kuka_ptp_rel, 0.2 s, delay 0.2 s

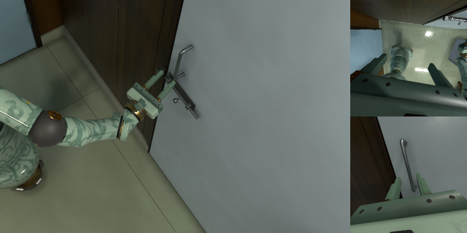R joints 74 55 -120 65 68 67 -7, 624 -409 1066, 92 34 17, 35 -94 -2, 40. L joints 116 -6 -88 56 155 -128 110, 472 -58 1294, 0 0 -100, 0 -100 0, 110. Torso joints 433. Camera 177 -963 2345, 29 30 -91, 87 -47 12

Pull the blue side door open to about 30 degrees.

R: PTP_REL {A1 0.10, A2 -4.12, A3 0.76, A4 -5.71, A5 0.50, A6 -2.00, A7 3.38}
L: PTP_REL {A1 0.01, A2 0.03, A3 0.00, A4 0.05, A5 0.00, A6 0.01, A7 0.02}
